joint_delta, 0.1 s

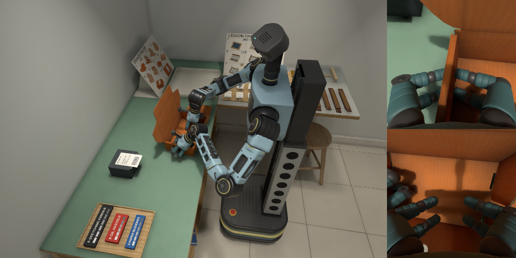R joints 50 17 -61 110 45 -112 164, 419 -26 60, 18 -3 -98, -5 -100 2, 39, tips 19 -28 113, 19 27 112, -19 27 112, -19 -28 113. L joints 25 34 -50 121 10 -85 146, 490 115 18, 62 -3 -78, -3 -100 2, 5, tips 19 11 108, 19 -11 108, -19 -12 108, -19 10 108. Torso joints 625. Base. Camera 212 992 1027, 14 -72 -68, -99 -16 -3

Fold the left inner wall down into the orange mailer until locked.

R482479488425519508475502t500499500i500502501m500502501r500498501 L499501501501501501500496t500499500i500502498m500503497r500500501 B500500500
